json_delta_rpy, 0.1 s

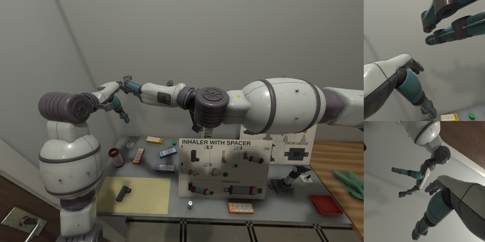R 614 85 515, 96 28 -5, -27 95 16, 119, tips 21 -14 152, 30 130 154, 6 130 154. L 663 211 397, 47 -27 -84, -88 -3 -48, 119, tips 21 14 152, 30 -130 154, 6 -130 154. Base. Camera 144 -4 737, 76 -3 -65, -5 -100 0

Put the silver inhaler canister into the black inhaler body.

{"base": {"forward": -1.1, "left": 0.0, "turn_left": 0.0}}
